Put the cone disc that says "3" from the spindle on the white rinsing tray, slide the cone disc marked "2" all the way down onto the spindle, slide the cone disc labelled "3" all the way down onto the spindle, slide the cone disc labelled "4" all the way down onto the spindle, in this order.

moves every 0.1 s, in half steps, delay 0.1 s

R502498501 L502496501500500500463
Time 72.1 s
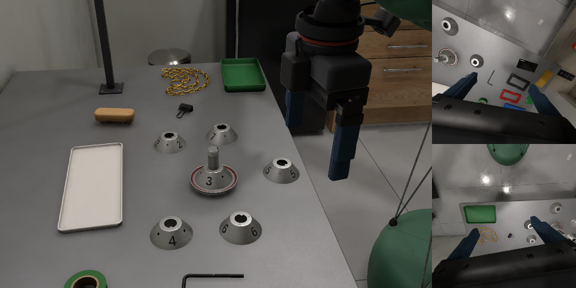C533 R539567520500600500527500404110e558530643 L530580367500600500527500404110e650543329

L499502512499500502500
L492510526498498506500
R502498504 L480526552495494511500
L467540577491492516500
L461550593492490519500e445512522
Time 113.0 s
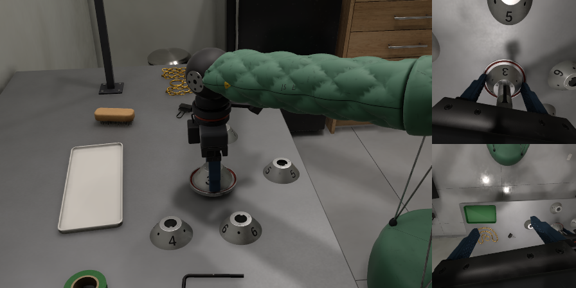C533 R539567520500600500527500404110e558529644 L498638430500600500509500400074e601559360

hold
L503498500500500500507
hold
hold
hold
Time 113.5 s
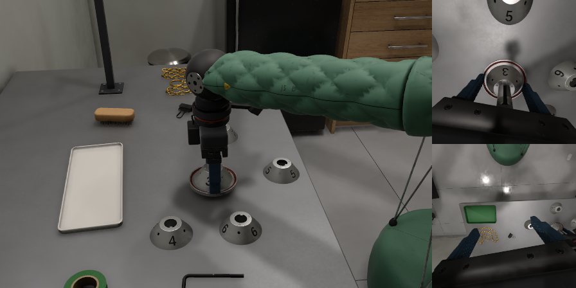C533 R539567520500600500527500404110e558529643 L498639430500600500509500400081e601559360

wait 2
L501478498
L501456498
L503430500
L502414497e498466506
L496418485502510501500
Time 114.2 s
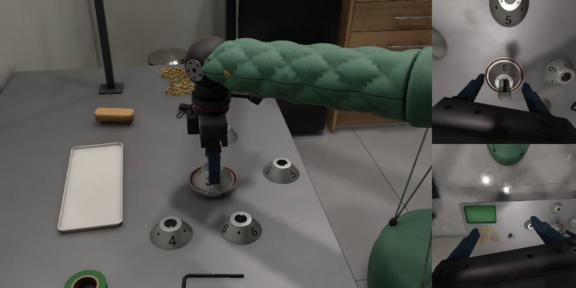C533 R539567520500600500527500404110e558529644 L498626430500600500509500400081e602553359

L488434469500522500500
L478464448500538500500
L470492435500550500500
L464506426500556500500e490520507
L464508423500560500500e489520509
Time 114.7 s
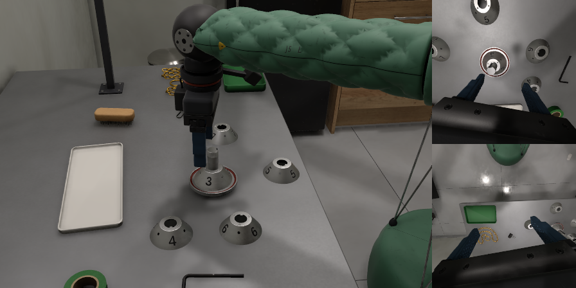C533 R539567520500600500527500404110e558530643 L492618418500600501478501402081e603552358

L465506424499560502500e488518511
L469510426499558502500e484524513
L470516435499558502500e481526516
L474528443500558500500e483530517
L483542461500554500500e483536517
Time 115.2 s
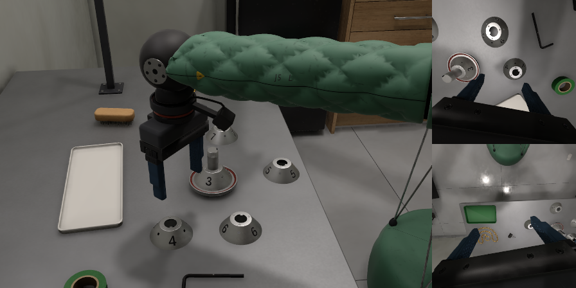C533 R539567520500600500527500404110e558530643 L482623398500600501427501432081e602556358

L490546476499550502500e481538516
L497540490499538502500e484530516
Re493510493 L501528496499524502500e484524516
L503512500499512502500
hold
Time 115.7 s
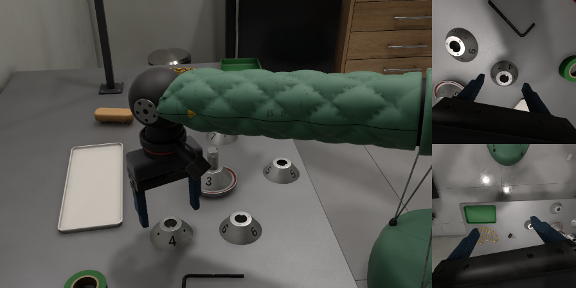C533 R539567520500600500527500404110e558530643 L480633395500600500410500456081e602561359

L503496500
hold
hold
hold
L501510498500508500500
L501522498500518500500
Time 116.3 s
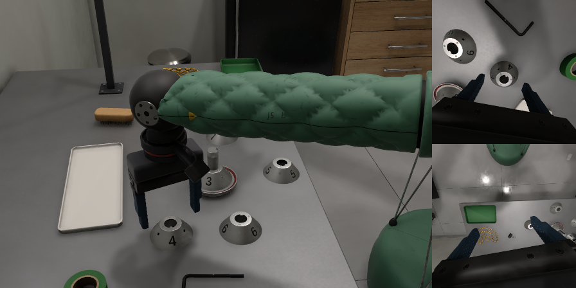C533 R539567520500600500527500404110e558530643 L480633395500600500410500457081e602561359

L503532500500518500500
L503532500500514500500
L503530500500508500500
L503522500
L503518500
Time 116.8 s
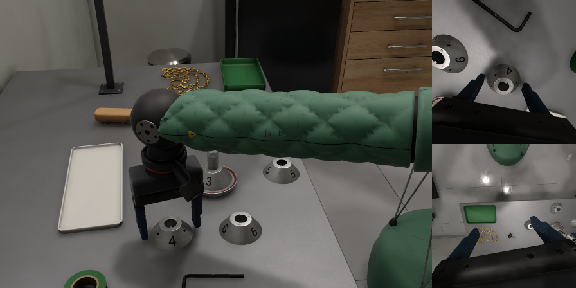C533 R539567520500600500527500404110e558530643 L480641395500600500405500468081e601566359

L503514500
hold
hold
hold
L503510500500500500497
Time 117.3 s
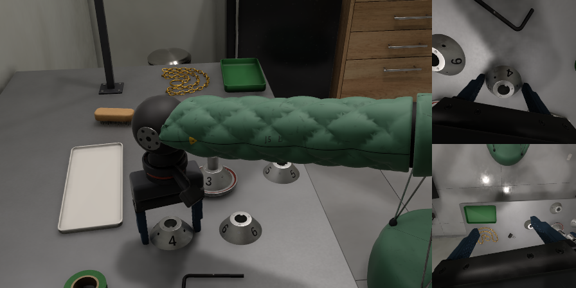C533 R539567520500600500527500404110e558530643 L480643395500600500405500468080e601567360

hold
hold
L503510500500500500497
hold
L503510500500500500497
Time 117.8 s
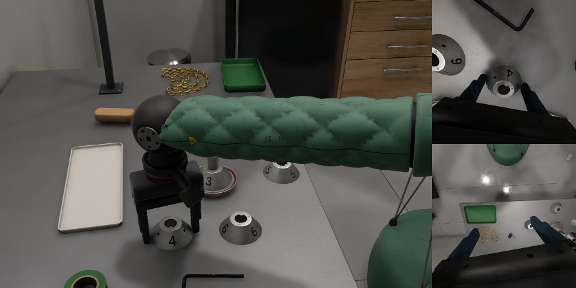C533 R539567520500600500527500404110e558530643 L480643395500600500405500468075e601567360

hold
L503510500500500500497
hold
hold
L503490500
L503468500500498500500e490488510
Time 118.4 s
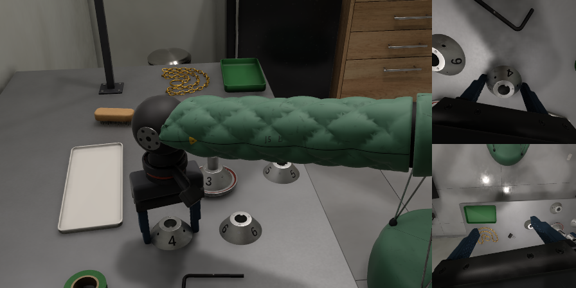C533 R539567520500600500527500404110e558530643 L480643395500600500405500468074e601567360

L503442500500482500500e490476510
L504426501500466500500e490474510
L507424505500452500500e493476510
L506430509500444500500e492478511
L510442517500442500500e489482512
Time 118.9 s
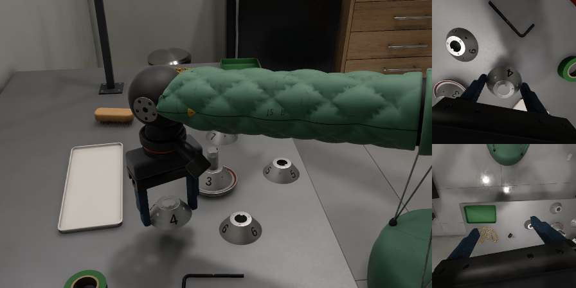C533 R539567520500600500527500404110e558530644 L480628395500600500417500444074e602558359

L514450525500440500500e493480510
L519462535500440500500e493486510
L523470543502442501500e491492509
L530482555500440500500e490496510
L534490559500442500500e491500509
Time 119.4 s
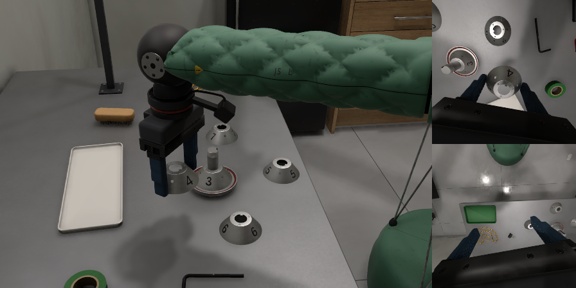C533 R539567520500600500527500404110e558530643 L485617406500600500464500407074e604552358

L534494566500440500500e490502510
L535498564503440500500e490498510
L538500568503440500500
L536500567500442500500
L530506555500450500500
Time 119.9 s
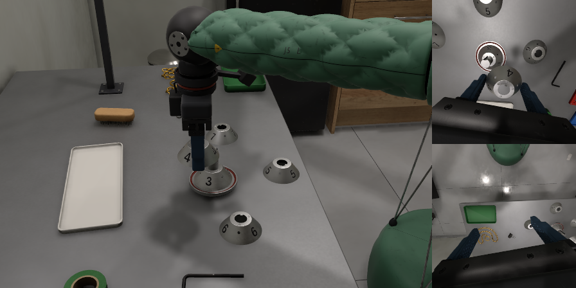C533 R539567520500600500527500404110e558530643 L494617423499600500518500402074e603549358

L523512543500458500500
L517524524501476498500
L511534512e489524509
L505536503e489524509
L502528501502500501500e489520509
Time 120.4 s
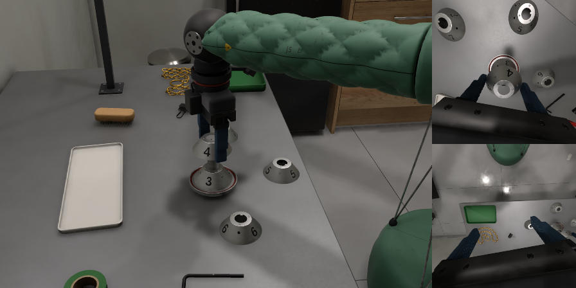C533 R539567520500600500527500404110e558530643 L498624430500600500537500407074e602552359

L503514500
hold
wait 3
L501498498
hold
hold
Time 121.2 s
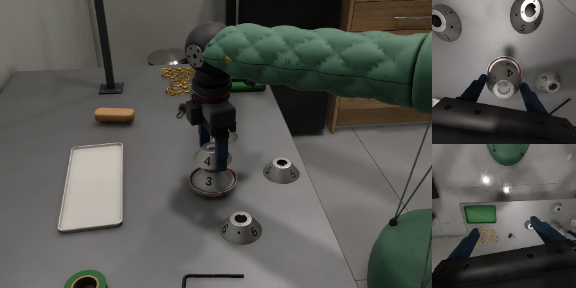C533 R539567520500600500527500404110e558530643 L498627430500600500537500407074e602553359

hold
L503498500
L503502500
L504504498
L504504498
L503504500
hold
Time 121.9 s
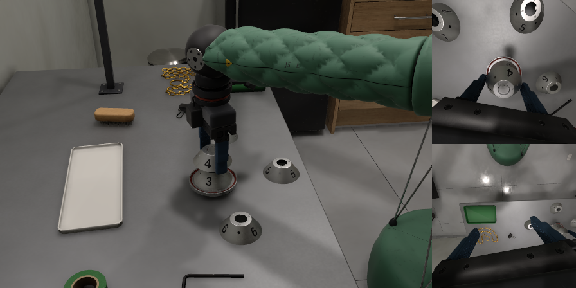C533 R539567520500600500527500404110e558530643 L498629430500600500537501407074e602554359

L503500500
hold
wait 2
L501510498
L501524498
L503536500
